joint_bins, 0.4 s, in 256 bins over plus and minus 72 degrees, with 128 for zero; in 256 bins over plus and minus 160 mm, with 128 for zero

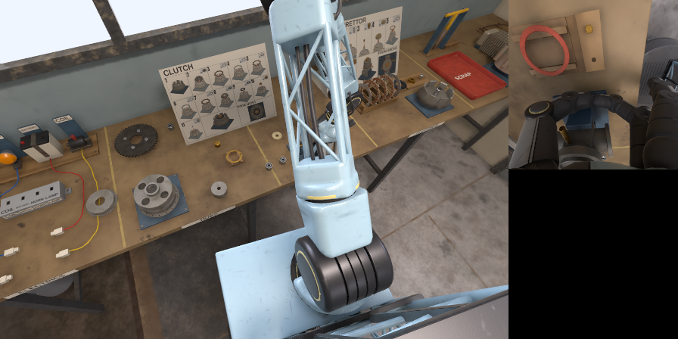R joints -3 45 -39 124 60 37 102, 522 -234 13, 1 10 -100, -100 6 -1, 0, tips 0 -12 158, 30 101 174, 0 9 159, -30 101 173. Torso joints 497. Camera 6 184 834, 51 -15 -85, -28 -96 0

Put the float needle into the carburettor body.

128 129 128 127 127 129 129 0 128 128 128 128 128 128 128 128 128 128 128 128 128
